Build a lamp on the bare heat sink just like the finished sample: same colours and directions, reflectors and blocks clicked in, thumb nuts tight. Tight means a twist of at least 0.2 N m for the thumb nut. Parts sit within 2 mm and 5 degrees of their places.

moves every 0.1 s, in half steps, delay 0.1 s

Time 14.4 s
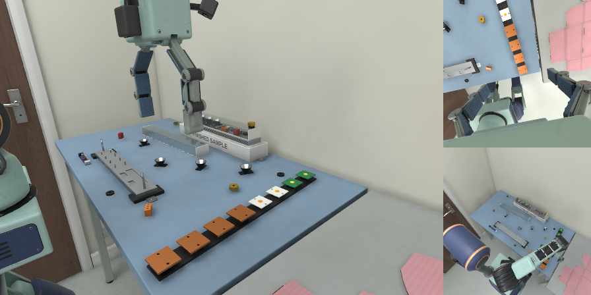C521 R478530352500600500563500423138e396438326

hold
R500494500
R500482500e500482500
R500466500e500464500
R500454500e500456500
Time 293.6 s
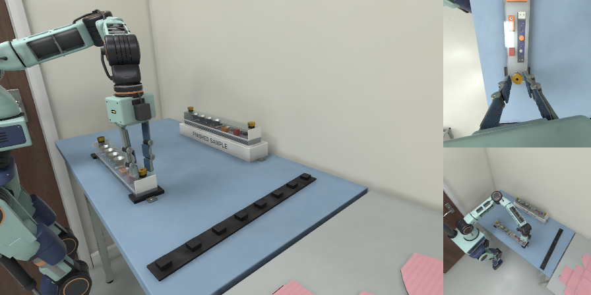C521 R446573406500600500560500580033e405484482

R500502500500486500500
R500502500500462500500e499496497
R498500499500436500500
R498500499500412500500e498488496
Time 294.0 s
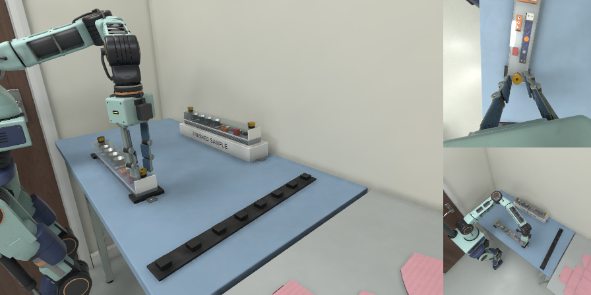C521 R446573406500600500543500590033e405483481

R500500500500400500500
R500500500500392500500
R500500500500394500500e495476489
R500500500500394500500
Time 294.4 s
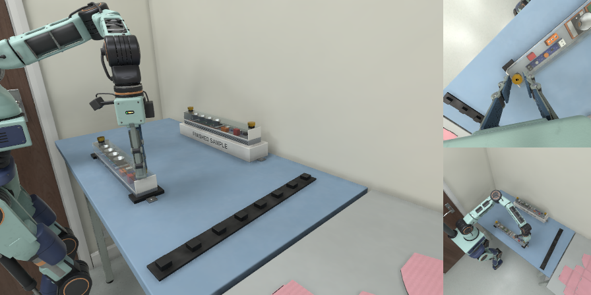C521 R446573406500600500468500595033e405479480

R500500500500394500500e495478489
R499498497500392500500
R501500498500392500500e494476487
R501500498500392500500
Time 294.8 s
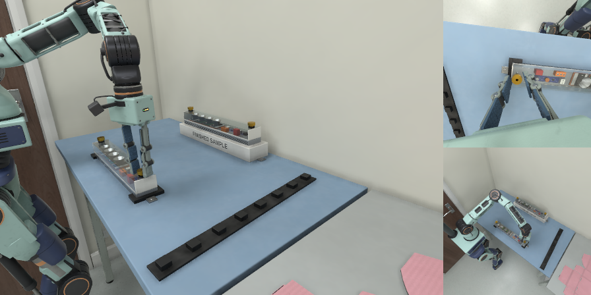C521 R446573405500600500409500542033e403473477

R502500501500394500500e493474486
R502498501500394500500
R500500500500394500500e493474481
R500500500501396498500
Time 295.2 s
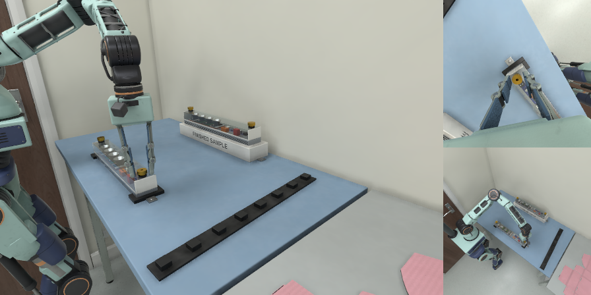C521 R446573406500600500407500463033e402467473

R500500500500394500500e491472477
R500498500500392500500
R502500501500392500500e491474477
R502500501500392500500
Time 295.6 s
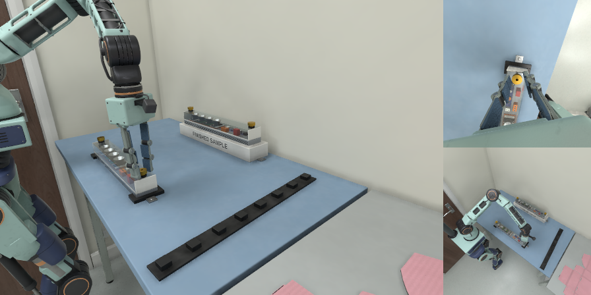C521 R446573406501600501464501407033e400461468

R501500503500406500500
R500498500500424500500e492484483
R500498500500450500482
R500500500500478500500
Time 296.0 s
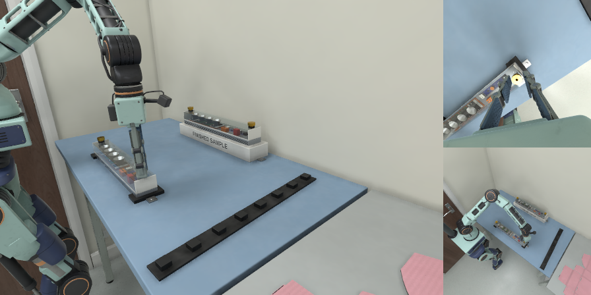C521 R446573406500600501527501404033e398456463

hold
hold
hold
hold
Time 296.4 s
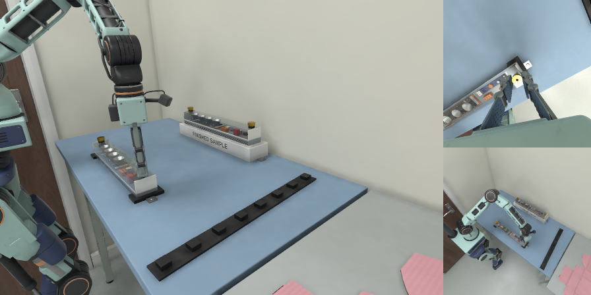C521 R446573406500600501533501405024e398456462

R500500500500514500500
R498500499500534500500
R498500499500558500500
R498500499500582500500e510522525
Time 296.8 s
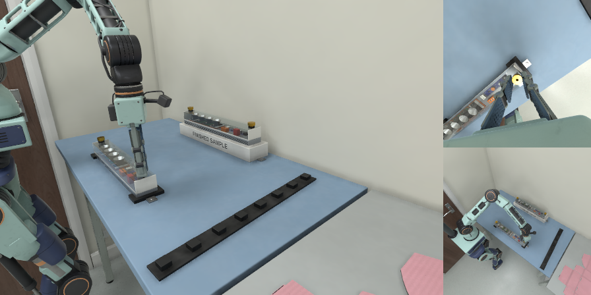C521 R446573406501600501508501400024e398457464

R498500499500594500500
R500500500500598500500
R500500500500596500500e510528525
R500500500500598500500
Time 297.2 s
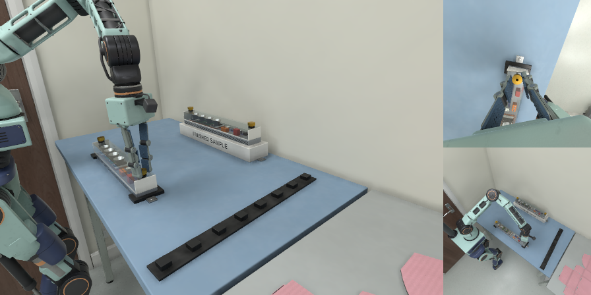C521 R446573406501600501448501415024e400461468

R500500500500600500500
R500500500500600500500e508528520
R500500500502598501500
R499500502502596501500
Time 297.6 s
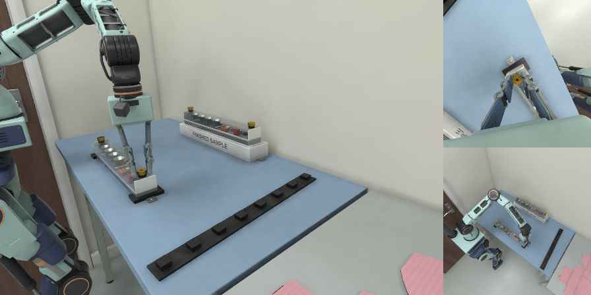C521 R446573405501600500404501473024e402467473

R499500502500588500500e508526517
R499500502500570500500
R500500500500546500500
R500500500500520500500
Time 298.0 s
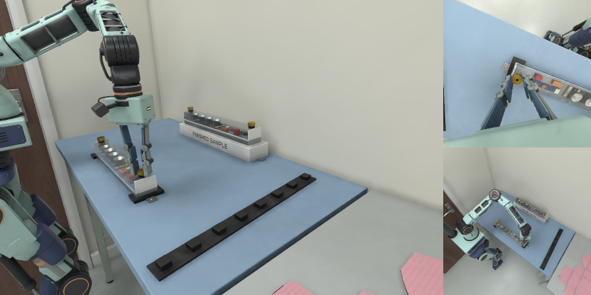C521 R446573405501600500406501534024e403472476

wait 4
R502502501
hold
hold
R502502501500518500500
R502502501500540500500
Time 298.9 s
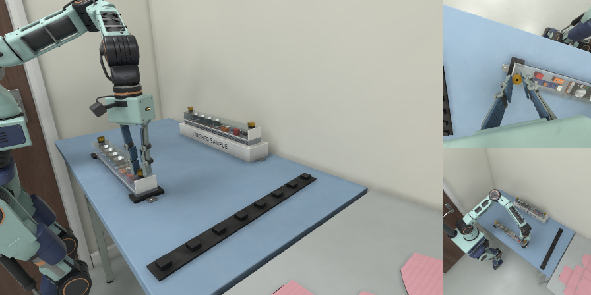C521 R446573405501600500407501536024e403472476

R502502501500560500500e505522511
R502502501500572500500
R502502501500578500500
R502502501500580500500
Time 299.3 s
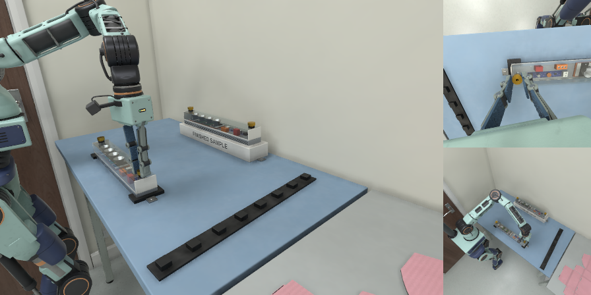C521 R446573406501600500434500575024e404476479

R502502501502580501500e506524509
R502502501502582501500
R502502501500582500500
R502502501500584500500
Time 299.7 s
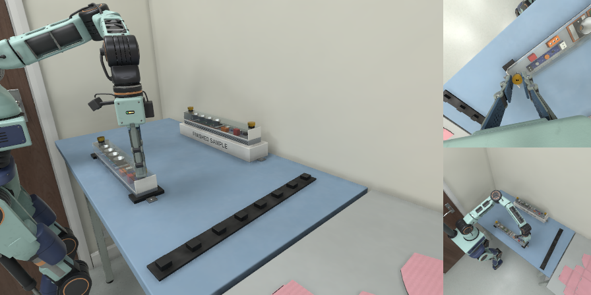C521 R446573406500600500488500599024e405480480

R502502501500584500500e504520505
R502502501500580500500
R500500500500566500500
R500500500500548500500e503512502
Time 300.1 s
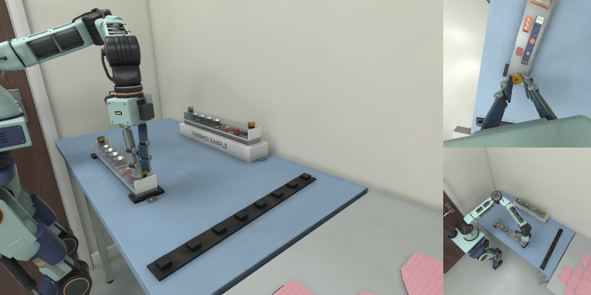C521 R446573406500600500540500592025e405483481

R500500500500526500500
R500500500500512500500
hold
hold
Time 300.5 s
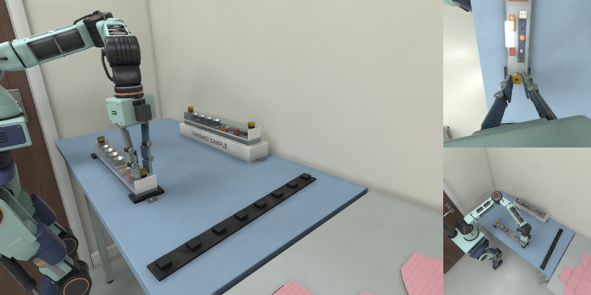C521 R446573406500600500559500581024e406484482

R499500502500502500512
hold
hold
hold
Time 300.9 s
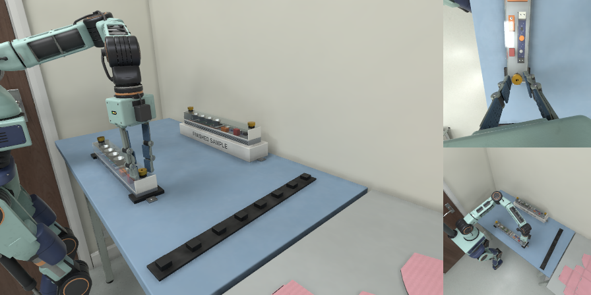C521 R446573406500600500560500580036e406484482

R501494498
R500484500
R498466499
R497448501e491478503
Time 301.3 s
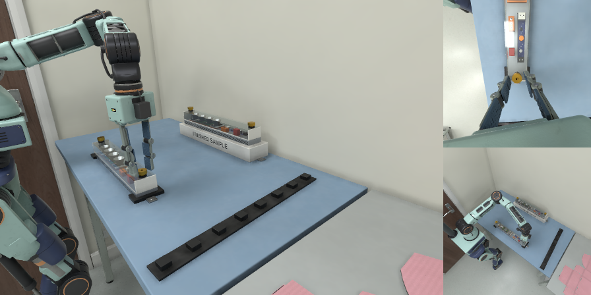C521 R446571406500600500560500580036e405484482

R488438504500500500534e486472507
R475434510e480464513
R462438514e475460517
R454444515502500501500e471464522
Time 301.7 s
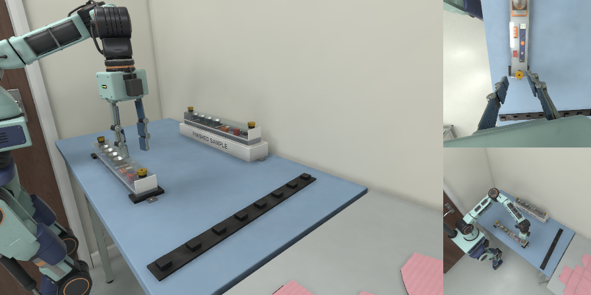C521 R442557407501600500560500580055e402477484

R458458513e476474518
R470474509e484484513
R484488506
hold
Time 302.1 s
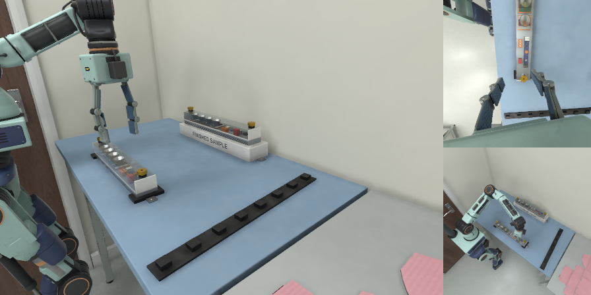C521 R435549410501600500560499580070e396471488

R499498502
R500500500
hold
hold
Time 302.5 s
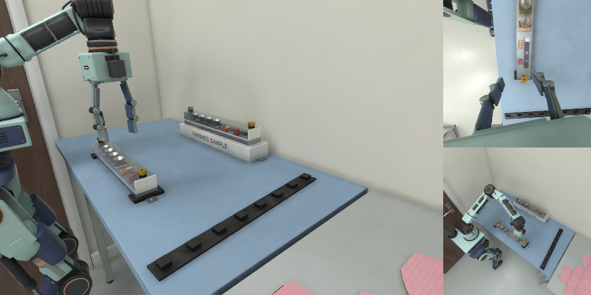C521 R434548410500600500560500580070e396470489

hold
hold
hold
hold
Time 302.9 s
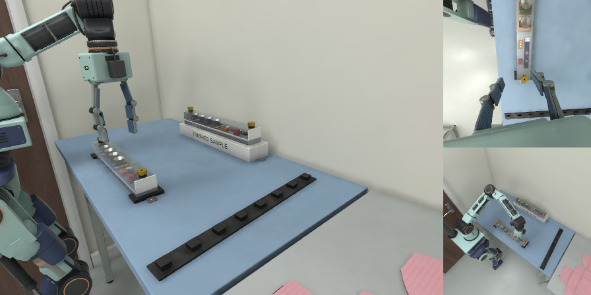C521 R434548410500600500560500580070e396470488

done
